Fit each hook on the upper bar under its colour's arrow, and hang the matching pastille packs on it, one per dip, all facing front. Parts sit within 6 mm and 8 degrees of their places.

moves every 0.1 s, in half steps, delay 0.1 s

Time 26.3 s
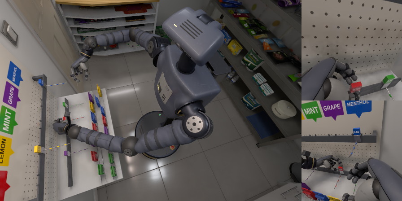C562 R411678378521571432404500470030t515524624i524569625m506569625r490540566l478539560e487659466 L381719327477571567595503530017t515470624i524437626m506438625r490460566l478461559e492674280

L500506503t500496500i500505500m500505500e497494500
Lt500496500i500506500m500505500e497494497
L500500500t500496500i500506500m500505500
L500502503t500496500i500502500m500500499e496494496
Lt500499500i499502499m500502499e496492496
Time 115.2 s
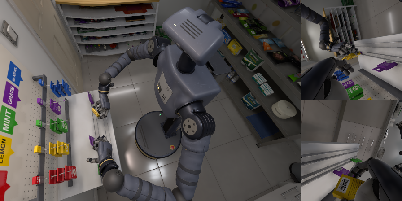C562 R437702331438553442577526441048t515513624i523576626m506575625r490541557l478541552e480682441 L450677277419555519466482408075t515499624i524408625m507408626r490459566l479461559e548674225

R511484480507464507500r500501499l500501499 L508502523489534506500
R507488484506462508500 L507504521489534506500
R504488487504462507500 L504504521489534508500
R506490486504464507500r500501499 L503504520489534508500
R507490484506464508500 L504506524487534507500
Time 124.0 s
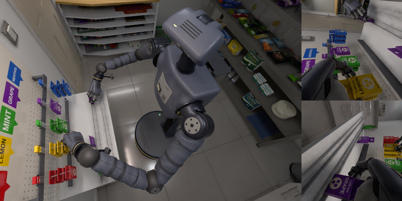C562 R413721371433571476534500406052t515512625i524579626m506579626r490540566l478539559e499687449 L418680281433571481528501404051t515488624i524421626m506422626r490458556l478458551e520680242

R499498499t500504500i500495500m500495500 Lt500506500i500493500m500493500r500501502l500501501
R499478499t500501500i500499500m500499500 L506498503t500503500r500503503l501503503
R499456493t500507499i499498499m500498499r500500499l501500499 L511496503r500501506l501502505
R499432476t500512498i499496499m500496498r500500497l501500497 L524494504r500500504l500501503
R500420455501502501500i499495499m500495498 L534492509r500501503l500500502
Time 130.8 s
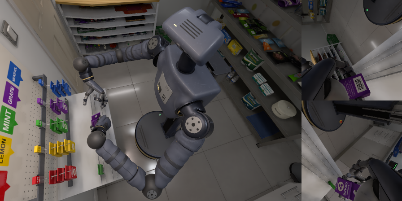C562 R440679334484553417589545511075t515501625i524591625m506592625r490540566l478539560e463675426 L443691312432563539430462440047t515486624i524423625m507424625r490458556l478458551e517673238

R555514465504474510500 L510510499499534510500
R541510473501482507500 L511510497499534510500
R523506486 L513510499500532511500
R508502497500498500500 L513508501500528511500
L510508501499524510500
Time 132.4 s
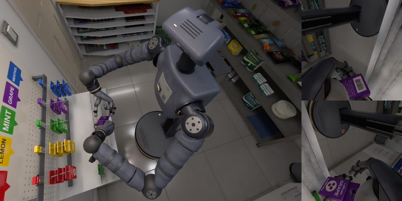C562 R451685321496553415582551528061t515507625i524582625m506584625r490540566l478539560e462678416 L448695313446555564417450473047t515486624i524423625m507424625r490458556l478458551e517673238

R497516477t500504500i500495500m500495500
R499508487t500504500i500495500m500495500
R500502494t500504500i500495500m500495500
Rt500504500i499500500m500495500
Rt500504500m500495500
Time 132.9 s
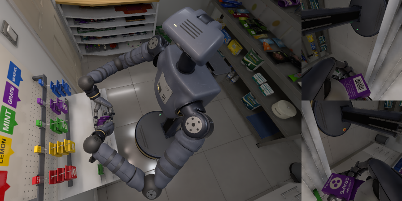C562 R451687317496553415582551528050t515512625i524578625m506577626r490540566l478539560e462679414 L448695312446555564417450473047t516486624i524424625m507424625r490458556l478458551e517673238

Rt500501500i500499500m500499500
Rt500505500i500496500m500497499r500500499l500500499
Rt500509499i500494499m500495498r500500497l501500497 Lt500491499i500504500m499505499r500499500
R500498500t500512498i499494499m500494498 Lt500497500i500501500m500502500
Rr500500497l501501497 L500498500t500501500i500499500m500499500r500501500
R500496500t501512499i499493500m500493499r500500497 Lt500502500i500498500m500498500r500501500
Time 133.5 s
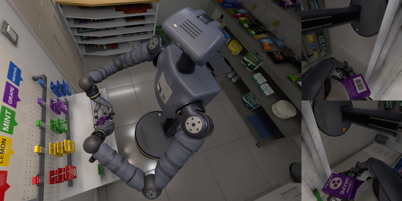C562 R451687317496553415582551528048t515514624i523576625m506576625r490540563l479540556e462679414 L448694313446555564417451473049t516488624i524423625m506424626r490458556l478458551e517673238

Rl500500498 L500496500t500503500i500496500m500496500
R500496500i500493499r500500497l500500498 L501498499t500504500i500495500m500495500
R500496503 L503498494t500505500i500494500m500493500r500500503l500501504
R494490514500502500500r500501497l500501498 L507500479501500501500t500502500r500501503l500501503
R486486525499506499500 L513502459501498501500r500501507l501502505
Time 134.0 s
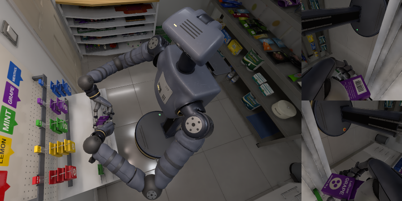C562 R450686318496553415582551527048t516513625i524576625m506575626r490540559l478540553e462679415 L449694311446554564418450473062t515493624i524416625m506416626r490459558l478459553e519673237

R477484528497514494500r500501498l500501498 L517512441510490501500l500500503
R470486524499524490500 L517524432518482501500l500500503
R466486520497532489500 L513530431524478501500r500500502l500500502
R463490517497534489500r500501499 L510530436527476501500r500500502
R463492514497534489500 L509530446527474501500r500500502l501500501
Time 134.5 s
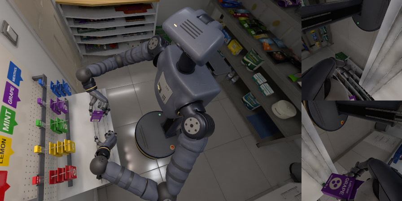C562 R440682325479552417590543504048t516513625i524575625m506575626r490542557l478541552e463678421 L452700292434541563425457450062t515492624i524415625m506415626r490459565l478460558e537676229

R466492511497536489500 L509528455524472501500l501500501
R469492508497536489500r500502499 L509526460521470501500
R470494507497534489500 L509522469518470501500
R475494506496534487500 L509518477517468500500l500501501
R476494504496534487500 L507516484514466500500
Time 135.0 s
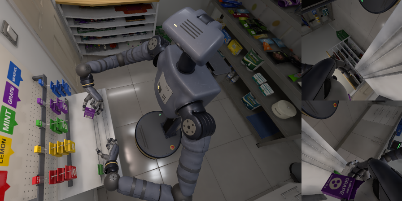C562 R432681327461553425591533476048t516513625i524575625m506575626r490543556l478541551e466679425 L454705284419531550441467426062t515492624i524415625m506415626r490459566l479461559e554679229

R480496503499534487500 L507512493513466501500
R483496500499534487500 L507510499511466500500e548502500
R487496499497534489500 L506508503508464500500
R489498497497534489500 L504506507507464499500
R489498497499536487500 L506504508507464496500
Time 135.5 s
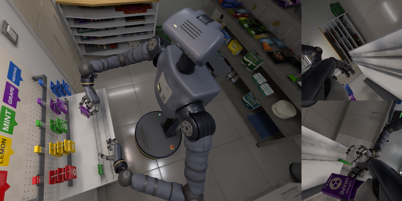C562 R427680328446557438583522448048t516513625i524575625m506575626r490543556l478541551e468681426 L454708282407528524468475409062t515492624i524415625m506415626r490459566l478461560e566680229

R487498499499536487500 L506504506507464496500
R487496501497534489500e510512493 L504502496508466494500
R483496506496534487500 L506500486510466493500
R479496510496534487500 L507498476510466490500
R475494514497534489500 L506498469513468487500
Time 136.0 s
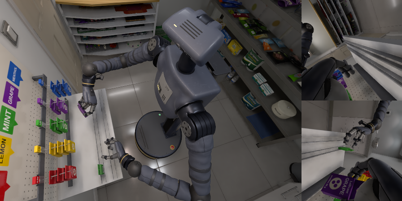C562 R421679330435564458561510422048t516513625i524575625m506575626r490543556l478541551e470684425 L456708278406535494501484401062t515492624i524415625m506415626r490459566l478461560e572678229

R472492520497534489500 L504496456514470486500
R467494524497536489500 L504496445517472486500
R465494527496534490500 L506496435517474483500
R465492530496532490500 L506496432517476483500
R470492527497526492500 L504496442513482487500
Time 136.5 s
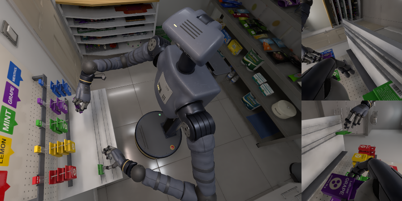C562 R413678336432569475538503407048t516513625i524575625m506575626r490543556l478541551e470684425 L458708264415548480521496402062t515492624i524415625m506415626r490459566l478461560e578675228

R477496520499518496500 L503498458510488490500
R486498511 L501498476
R496498504500504500500
hold
hold
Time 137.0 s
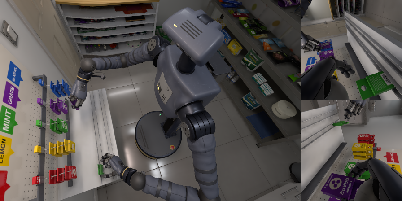C562 R410677339432570480529501404048t516513625i524575625m506575626r490543556l478541551e470684425 L458708257418553478526500404062t515492624i524415625m506415626r490459566l478461560e578672226

R487502496500498500500 L494520500
R472504491 L489542497500502500500
R460504489e486496477 L480560494
R459502487 L476568493500502500500
R469506489 L476564496
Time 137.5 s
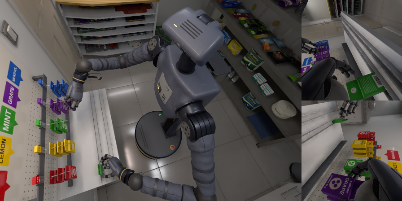C562 R403678337432571480530501405048t516513625i524575625m506575626r490543556l478541551e467683421 L454719256418553479525500403062t515492624i524415625m506415626r490459566l478461560e575677229

R483510494500500503500 L480552497
L486540497
R500502500 L490530499
L494516497
L499506499
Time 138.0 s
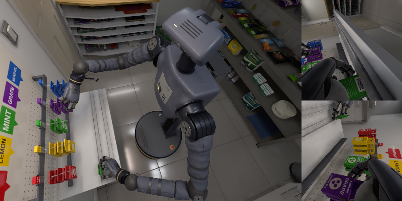C562 R400679336431570480530502405048t516513625i524575625m506575626r490543556l478541551e467683420 L450729256418553479525500403062t515492624i524415625m506415626r490459566l478461560e571684233

hold
hold
Rt501510499i499496500m500496499 L500500500t500495500i500505500m500504500
R500502500t500503500i500499500m500498500 Lt500494500m500505500
Rt500499500i500501500m500501500 L497500500i500505500m500505500
R500502500t500498500i500502500m500502500 L497500500t499495500i500505500m500505500
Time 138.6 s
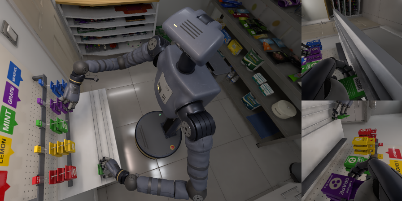C562 R400680336431570480530502405050t516511625i524577626m506577626r490543556l478541551e467683420 L450729256418553479525500403052t516487624i524421625m506420626r490459566l478461560e570684233

R501502501t500497500i500503500m500503500 L497502500i500505500m500505500
Rt500496500i500504500m500504500 Lt500501500i499500500m500505500
R506498503t500490500i500512500m500513500r500498504l500499502 Lt500498500i499501500m500501500
R511496503t500492500i500512500m500513500r500499503l501498506 L501500499t501492500i499503500m500502499r500500499l501499499
R527494507r500498506 Lt501487499i500506500m500504499r500500497l501500497
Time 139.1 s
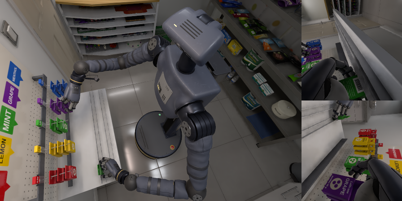C562 R402679337431570480530502405073t516502625i524590626m507590626r490542559l478540555e468683421 L450730255418553479525500403049t515486625i523422626m506422626r490459565l479461559e570684234

R540490511500498500500r500499504l500500502 L500496500i500506499m500505498l501500497
R552490510501490501500t499500500i500501500r500500504l500500502 L501482501500502500500t501488498i500507499m500507498r500500497l501500497
R562494506503480506500r500500502 L500470503499504501500i499507499r500500497l501500497
R564498499503470508500r500500502l501499503 L500472500497512503500
R561500493503466511500r500500502e514504520 L500480503493522504500r500500497l500500498
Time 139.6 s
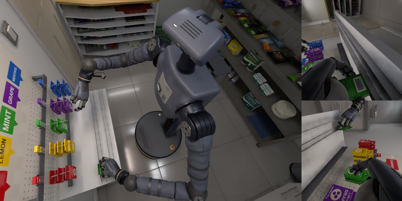C562 R417678338432567469545505411075t515502625i524591626m507592626r490541564l479539559e472684428 L450725256416551483519498402047t515485624i523423625m507423625r490460561l479461554e570682232

R555500490503464511500r500500502e511502514 L501488504490530507500
R552502490503464511500r500499501 L500492506490534507500r500499497l500499498
R547504490503464511500 L499494507490534507500
R544504490504466510500 L499494507489534508500
R538504490504466510500 L500496508489536508500r500499498l500499499
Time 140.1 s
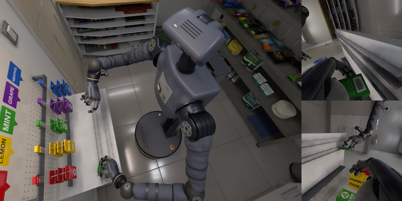C562 R431678334438561450570514430075t515502625i524591626m507592626r490540566l479539560e474683432 L450722259411545505488488401047t515485624i523423625m507423625r490459558l479460552e566683232

R533504490504464513500 L501494510490536507500
R525504492504464513500 L500494514489534506500
R521502493503466511500 L499492518487534504500r499499499l500499499
R517502494504466510500 L500486525486534506500
R514504494506464511500 L500482531486534506500
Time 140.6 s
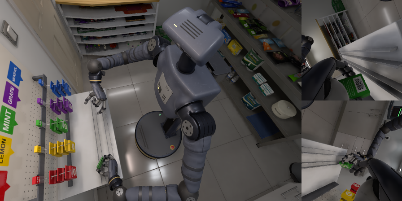C562 R437679332449557436585524454075t515502625i524591626m507592626r490540566l479539560e471681432 L450720264413542527462478410047t515485624i523423625m507423625r490458556l478458551e558683231

R513504493504464513500 L499478541487534504500
R511504494504466513500 L500474551486534503500
R513502496503466511500 L498468561483534503500
R514502494503466511500 L498462569483534503500
R518504493504466513500 L497458576483534503500
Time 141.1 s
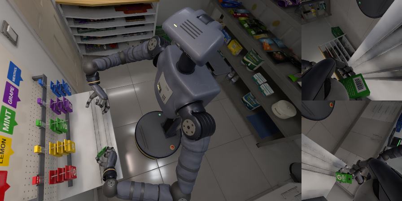C562 R441679330465554423592536484075t515502625i524591626m507592626r490540566l479539560e467679429 L450713279423544547437464431047t515485624i523423625m507423625r490458556l478458551e548681231

R521506493504466513500 L496456581483532503500
R524504493503464511500 L493452583483532503500
R524504493503464511500 L493450586483532503500
R524504493504466510500 L491450588483532503500
R523504494504470510500 L493454583486530503500e419480527
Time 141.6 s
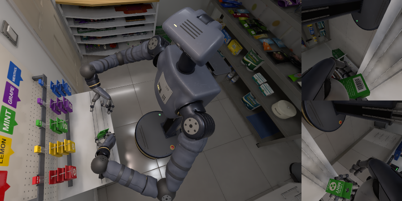C562 R449681327487554417587547517075t515502625i524591626m507592626r490540566l479539560e463677424 L449699304440552561421453462047t515485624i523423625m507423625r490458556l478458551e529679235

R521504496503476508500 L494462568489524503500
R517502497501482507500 L496472547490518501500
R511500497501490504500 L499486524
R504500499
L500500500
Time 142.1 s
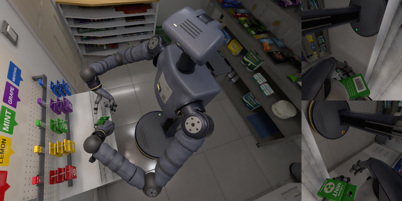C562 R452681327494555417582550527075t515502625i524591626m507592626r490540566l479539560e462676422 L448695312446555564418450473047t515485624i523423625m507423625r490458556l478458551e518675240

hold
hold
hold
R499506487t500503500i500496500m500495500
R497512475501500501500
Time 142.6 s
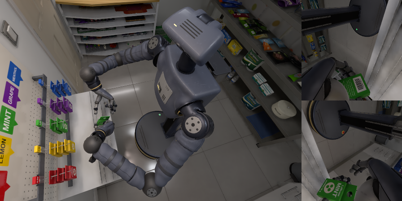C562 R452682326494555417582550527074t515502625i524591626m507591626r490540566l479539560e462676421 L448695313446555564418450473047t515485624i523423625m507423625r490458556l478458551e518675240

R497518466t500503500i500496500m500495500
R497522463t500503500i500496500m500495500
R497520469t500503500i500496500m500495500
R497514477t500503500i500496500m500495500
R499508487t500503500i500496500m500494500
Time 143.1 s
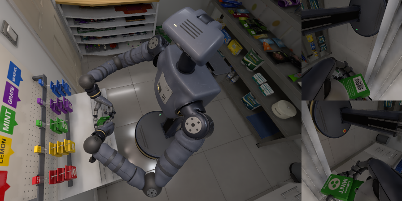C562 R451687317494555417582550528060t515507625i524583626m506582626r490540566l479539560e461678414 L448695312446555564418450473047t515485624i523423625m507423625r490458556l478458551e518675240

Rt500504500i500495500m500494500
Ri500495500m500494500
R500500500t500504500i500495500m500499500
Rt500504500i500495500m500500499 Lm500505500r500499500
Rt500504500i500494500
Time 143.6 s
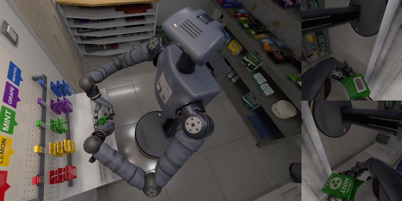C562 R451687317494555417582550528050t515512625i524577626m506578625r490540566l479539560e461678414 L448695312446555564418450473047t516486624i523423625m507423626r490457556l478458551e518675240

Rt500500499i500499500 Lt500491499i500505499m500504499
R500498500t500504499i499497499m500497499 Lt500497500i500502500m500501499r500501500
Rt501509499i499495499m500495499r500500498l500501498 L501498501t500501500i500499500m500499499
R500496500t501512499i499493499m500494499r500500497l501500497 L501496501t500502500i500497500m500498500
Rl501500497 Lt500503500i500496500m500496500
R500496500t500512499i500492499m500494499r500500497l501500497 L501498499t500503500i500495500m500495500
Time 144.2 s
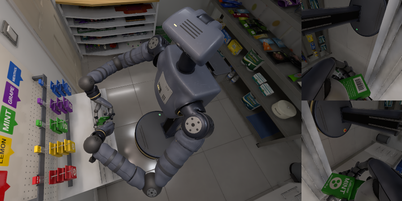C562 R451687317494555417582550528048t515514624i524576625m507576625r490540563l479539557e461678413 L448694313446555564418450473052t516489624i524421625m507422625r490458556l478458550e518675240

R500496503r500500497 L503500494t500509500i500490500m500489500r500501504l501502502
R494490511500502500500l500500498 L506500480t500507500r500501503l501502505
R486486523501506499500i499493499r499500497l500500498 L510500467500498500500r500501507l500501504
R475482520500514494500 L513500467503490500500i500498500l499499504
R467482510499522490500t501512499r500501497l500501498 L510500476506480497500l500501504
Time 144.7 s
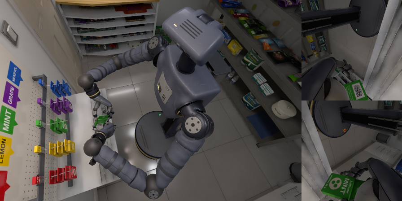C562 R449684320492556417583550525048t515513624i524576625m507576625r490540559l479539554e460676416 L450694308445554563418450472071t515497624i524411625m507410625r490459562l478460555e522675236

R460484500497530486500 L507498484507470496500r500500502l501501504
R458488494499532484500 L506498492507466496500r500500502
R459488490499534484500r499501499l500501499 L504498496510464496500r500500502
R460488489497534486500 L503498494510464496500
R465488487497534486500 L506496492510466493500
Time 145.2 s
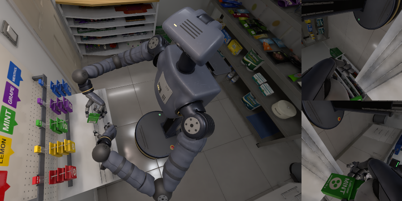C562 R436680319475557422593537497048t515513624i524576625m507576625r490541557l478541552e460676415 L451694304429552547430457443072t515497624i524410625m507410625r490459566l479461559e532678233

R467490487497534486500r500502499l500501499 L507494487511466492500
R470490487499534487500 L509490480513466493500
R473492490499534487500 L510488473513466493500
R476490490499534487500 L514486460513466490500
R482492490499536487500 L518484448513466490500
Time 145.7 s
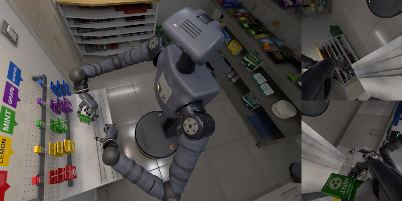C562 R428678316459560431591524467048t515513624i524576625m507576625r490543556l478542551e460677414 L453691297421554529449469420072t515497624i524410625m507410625r490459566l479461559e542678230

R484492490499536487500 L523484435513468490500
R487494490499534487500e506512489 L526484429513470490500
R489494491500534489500 L524486436510474493500
R490494490499536490500 L518490453506482494500
R490494493497536492500 L510494476
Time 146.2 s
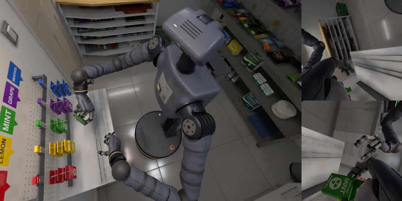C562 R424677314447565445580515441048t515513624i524576625m507576625r490543556l478542551e461679412 L458688281420558515468480407072t515497624i524410625m507410625r490459566l479461559e557671223

R490498493497536492500 L503498494500498500500
R490500493497536492500
R492500491497536492500
R493500490496534493500
R493500490494534494500
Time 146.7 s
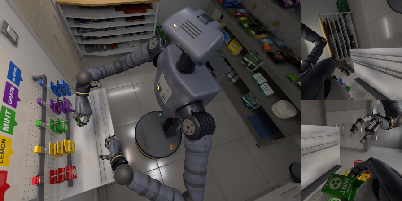C562 R420677312437569464554507416048t515513624i524576625m507576625r490543556l478542551e463682409 L459687279420558514470481407072t515497624i524410625m507410625r490459566l479461559e558671222

R494502492494534494500
R494502492496532496500
R494502494497526497500
R496500496497520497500
hold
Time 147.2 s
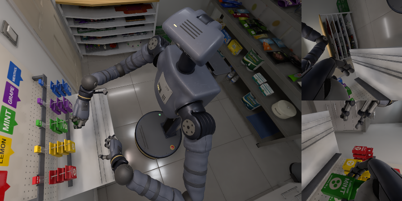C562 R419677311432570478532502405048t515513624i524576625m507576625r490543556l478542551e465685404 L459687279420558514470481407072t515497624i524410625m507410625r490459566l479461559e558671222

hold
hold
R493504499499500501500
R484506499
R479504496499500501500
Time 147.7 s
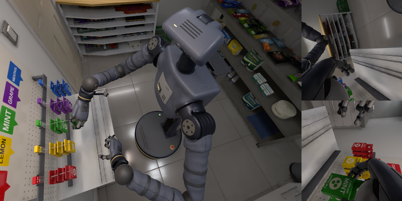C562 R416678311432570479530501404048t515513624i524576625m507576625r490543556l478542551e466685404 L459687279420558514470481407072t515497624i524410625m507410625r490459566l479461559e558671222

R477500494
R472498491
R469498489
R475504491
R484512496
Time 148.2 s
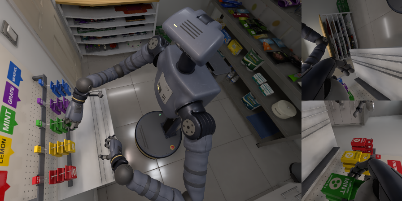C562 R410678309431570479530501405048t515513624i524576625m507576625r490543556l478542551e463683402 L459687279420558514470481407072t515497624i524410625m507410625r490459566l479461559e558671222

R493508499
hold
hold
R500502500t501509499i499495499m499496499
Rt500503500i500498500m500499500
R501502501t500499500i500501500m500501500
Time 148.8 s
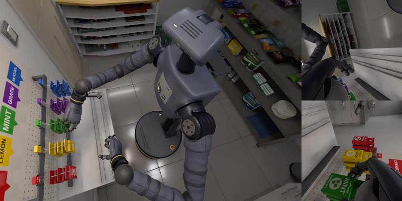C562 R409680308431570479530500405048t515513624i524576625m506576625r490543556l478542551e463683402 L459687279420558514470481407072t515497624i524410625m507410625r490459566l479461559e558671222

R501502501t500498500i500502500m500502500
Rt500497500i500504500m500503500
R501502501t500496500i500504500m500504500
R506500503t500491500i500512500m500512500r500498504l500498504
R511496503t500494500r500499503l500499503
